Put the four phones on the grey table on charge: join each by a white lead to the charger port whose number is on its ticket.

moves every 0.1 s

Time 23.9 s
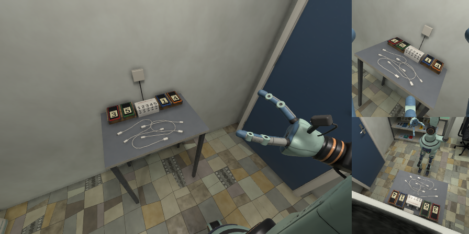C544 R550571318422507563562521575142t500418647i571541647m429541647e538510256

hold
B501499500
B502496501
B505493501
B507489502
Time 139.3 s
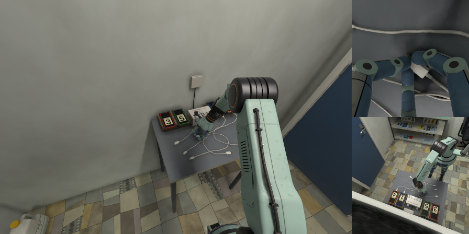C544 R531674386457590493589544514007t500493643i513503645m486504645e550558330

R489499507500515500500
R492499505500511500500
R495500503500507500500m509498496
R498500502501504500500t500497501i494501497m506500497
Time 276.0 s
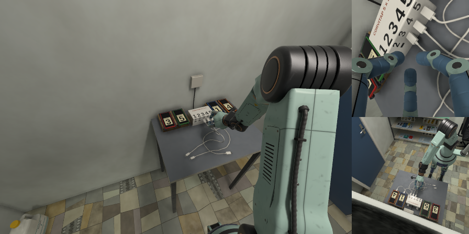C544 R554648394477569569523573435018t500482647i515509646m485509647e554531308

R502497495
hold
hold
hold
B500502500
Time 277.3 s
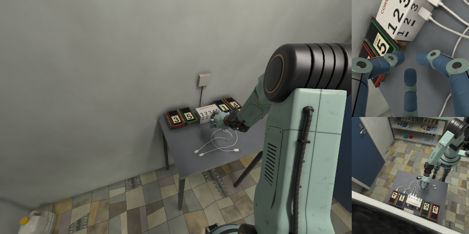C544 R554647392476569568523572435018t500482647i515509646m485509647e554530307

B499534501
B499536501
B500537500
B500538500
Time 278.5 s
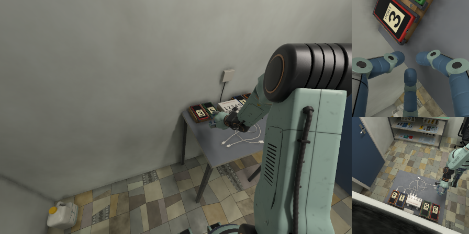C544 R554647393477569569523572435018t500482647i515509646m485509647e554530307

B500519500
B500515500
B500510500
B500506500
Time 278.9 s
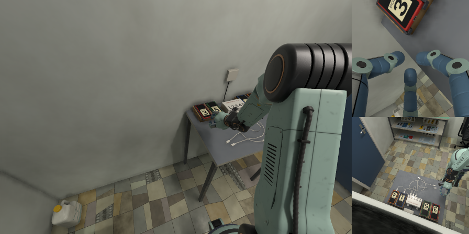C544 R554647392477569569523572435018t500482647i515509646m485509647e555530307

hold
hold
hold
Rt500498501i502501501m498501501
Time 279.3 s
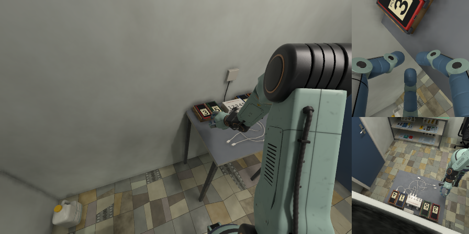C544 R554647392477569568523572435018t500482647i515509646m485509647e554530306

Rt500486505i513507505m487507505
Rt500463506i533518506m468519506
Rt500451502i546526501m453527501
Rt500451496i545526496m455526496
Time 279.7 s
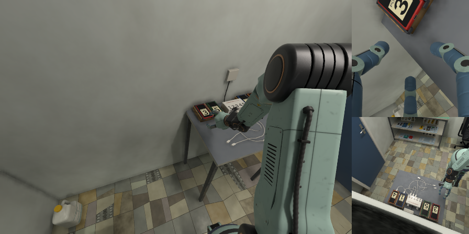C544 R554647392477569568523572435081t500450653i541524653m459524653e554530306

Rt500469494
Rt500484495i515509495m486508495
Rt500494498
hold
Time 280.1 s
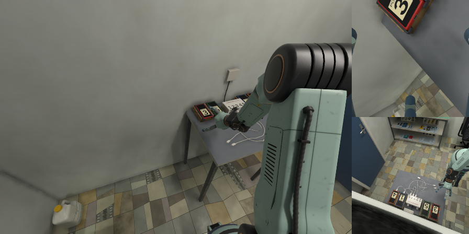C544 R554647392477569568523572435142t500419647i570541647m430541647e554530306

hold
R502500500499497500500t500510500i492495500m508496500
R505500500499493499500t500513500i489494500m510494500
R510499499498488499500i490494500m510494500
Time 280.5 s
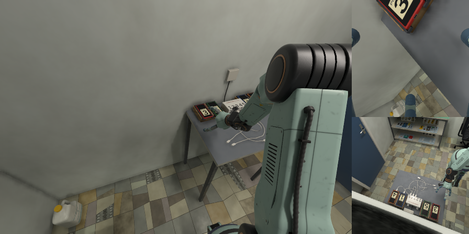C544 R555647392474570567526572435132t500426647i564537647m436537647e555531307

R514499498496482498500t500508499i491495499m509495499
R518500497494475497500t500506500i490494500m509495500
R522500497493470495500t500505500i490494500m509495500
R525500497494467494500t500506500i489494500m510494500
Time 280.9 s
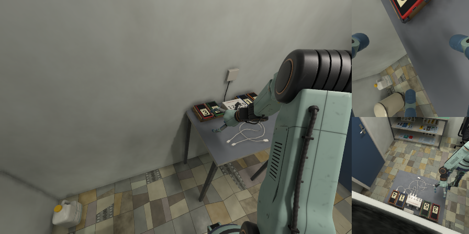C544 R562647391457576549551565444109t500435647i553530647m447531647e563534309

R525500496494466493500t500507500i490494500m510494500
R525501496495465492500t500508500i490494500m510494500
R524501496496465492500t500508500i490494498m510494499
R523501496497466492500t500508500i490494494m510494495
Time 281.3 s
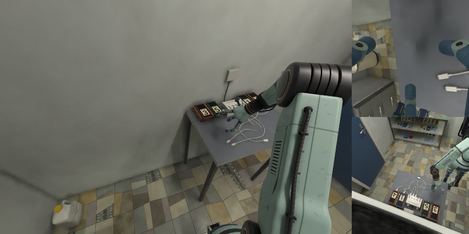C544 R573647388449584517580554474085t500444647i541523646m458524647e571543316

R523502496498466491500t500508500i490494490m510494491
R522506496500466491500t500509500i489494488m512493487
R521511496501466491500t500511495i490494491m510494490
R519519496502467491500t500512491i490495495m510495494
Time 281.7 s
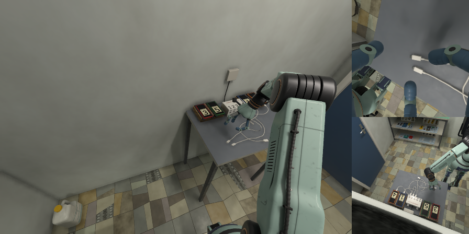C544 R583650385459591492589542518056t500455646i527516634m472516634e574553322

R515526497502470492500t500512488i491495498m509495498
R509531498502478494500t500513490i495497500m505497500
R504533499502486496500t500510494i496497500m504497500
R501527499501492498500t500507497i497498500m503498500
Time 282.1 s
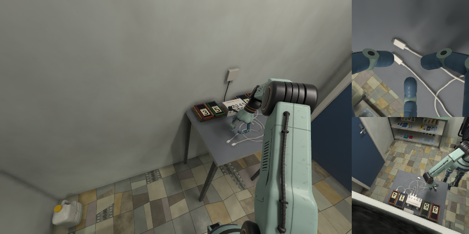C544 R588662383471594483580534549034t500471633i520511633m480512633e574561326

R500518500501496499500t500505499
R500508500t500505500
Rt500505500
Rt500503499i499499499m502499499
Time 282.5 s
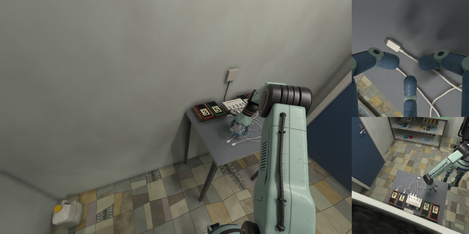C544 R588667383473595482579533552026t500477633i517510632m482510633e574563328

Rt500503499i496498498m505498498
Rt500501500i499499500m501499500
R503500498500502500500t500502499i497498498m503498498
R507500494500504500500t500501501i502501501m498501501
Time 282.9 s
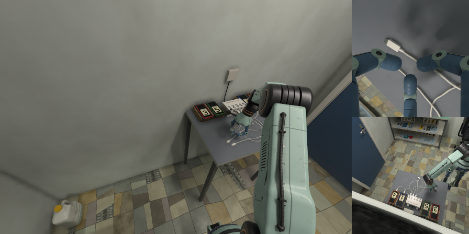C544 R589667383473595483579533551021t500479632i515508631m485509632e575563327

R513500489500506500500
R516500486499508500500
R514500488500507500500i501501501
R509500492500505500500
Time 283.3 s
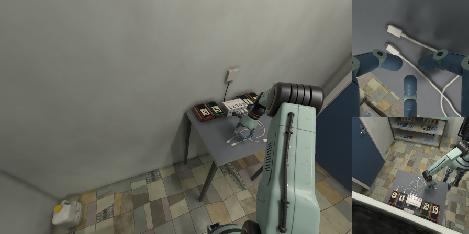C544 R594667378471595485584533543023t500480633i517509632m483510632e578560325

R504500496
hold
hold
R497501497
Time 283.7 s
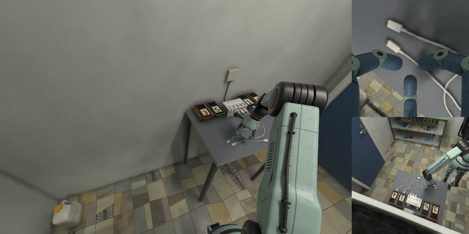C544 R595667377471594486585533541023t500480633i517510632m483510632e578559324

R494503494500501500500
R488506490
R484509486500502500500
R484512486
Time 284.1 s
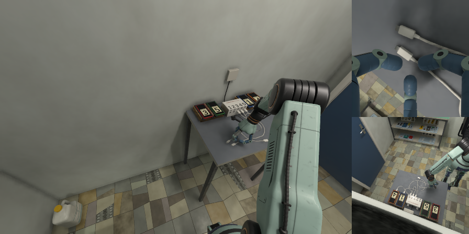C544 R590671372470594486586533539023t500480633i517510632m483510632e576556323

R487514488500501500500
R492513492
R496510496
R498505499
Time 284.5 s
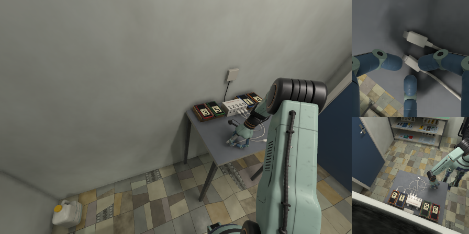C544 R586676369470595487586533539023t500480633i517510632m483510632e575556324

hold
hold
R499502500500498500500
R499503500500496500500
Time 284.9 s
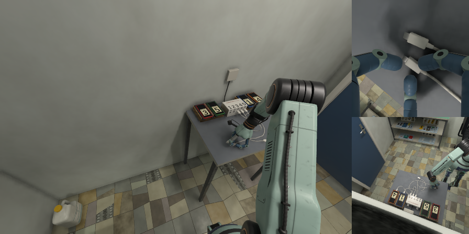C544 R586676369470595486585533541023t500480633i517510632m483510632e575556324

R499503500500497500500
R500502500
hold
hold
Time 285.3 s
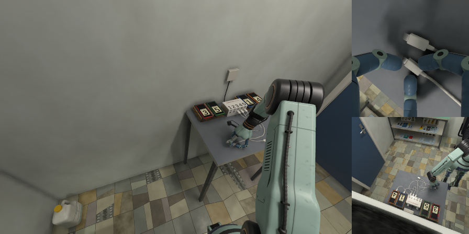C544 R586677369471595486585533542023t500480633i517510632m483510632e575557324

Rt500505500i496498500m504498500
R500501500
Rt500505500i496498500m504498500
Rt500504500i496497500m504497500
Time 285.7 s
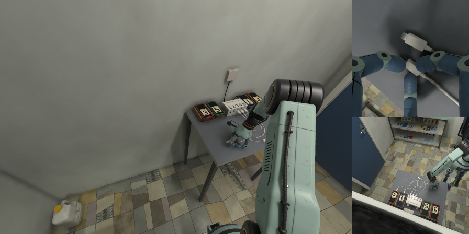C544 R586677369471595486585533542014t500485633i513508633m487508632e575557324

Rt500504500i496497500m504497500
Rt500504500i499500500m501500500
Rt500505500i500501499m500501499
Rt500505500m500501499
